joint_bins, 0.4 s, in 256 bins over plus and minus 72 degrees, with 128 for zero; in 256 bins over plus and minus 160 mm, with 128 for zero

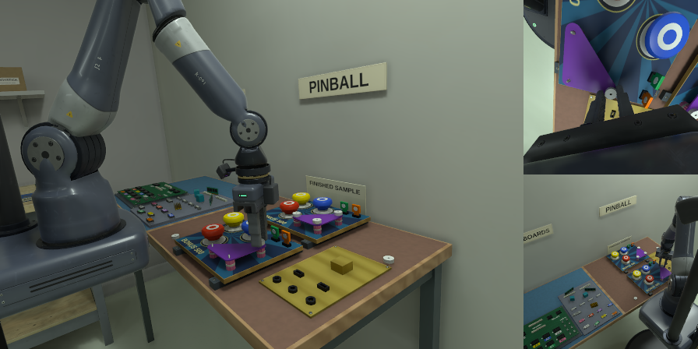R joints 37 38 108 0 34 -159, 349 -219 52, 0 0 -100, 85 53 0, 22. Torso joints 495. Base. Camera 12 -725 312, 56 80 -21, 80 -59 -9

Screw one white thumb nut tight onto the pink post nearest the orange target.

128 128 128 128 128 207 0 128 128 128 128
